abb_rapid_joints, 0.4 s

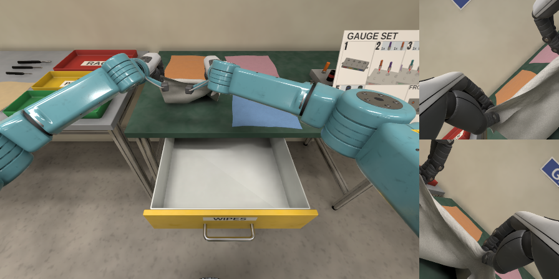R joints 90 7 -87 63 18 -53 76, 741 0 969, 49 5 -87, 87 8 49, 0, tips 10 44 122, 20 51 125, 4 57 126. L joints 78 31 -66 81 20 -51 55, 737 170 980, 49 -4 -87, -87 7 -49, 0, tips 16 -43 123, 18 -56 125, 4 -53 123. Torso joints 258. Base. Head 0 49. Camera 166 0 1310, 66 0 -75, 0 -100 0
T_ROB_R: MoveAbsJ [89.9,6.8,-87.2,63.0,18.1,-53.2,75.5], vmax, fine, tool0;
T_ROB_R: g_MoveTo 0.0;
T_ROB_R: Set_thumb [10.0,44.2,122.2];
T_ROB_R: Set_index [20.5,51.4,124.8];
T_ROB_R: Set_middle [3.6,56.6,125.7];
T_ROB_L: MoveAbsJ [77.6,31.2,-65.6,81.4,19.7,-50.8,55.3], vmax, fine, tool0;
T_ROB_L: g_MoveTo 0.0;
T_ROB_L: Set_thumb [16.1,-42.5,122.7];
T_ROB_L: Set_index [18.3,-56.2,124.9];
T_ROB_L: Set_middle [4.3,-53.4,123.3];
Set_torso [258.3];
Set_base [0.0,0.0,0.0];
Set_head [0.1,48.8];

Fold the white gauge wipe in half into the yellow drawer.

T_ROB_R: MoveAbsJ [90.3,7.9,-87.3,66.4,28.9,-58.2,70.2], vmax, fine, tool0;
T_ROB_R: Set_thumb [18.0,66.5,111.7];
T_ROB_R: Set_index [19.7,35.3,117.2];
T_ROB_R: Set_middle [4.5,46.7,120.8];
T_ROB_L: MoveAbsJ [78.5,33.0,-68.1,85.0,28.9,-57.6,52.7], vmax, fine, tool0;
T_ROB_L: g_MoveTo 0.5;
T_ROB_L: Set_thumb [18.9,-65.4,111.7];
T_ROB_L: Set_index [19.6,-38.4,117.1];
T_ROB_L: Set_middle [4.7,-48.8,121.0];
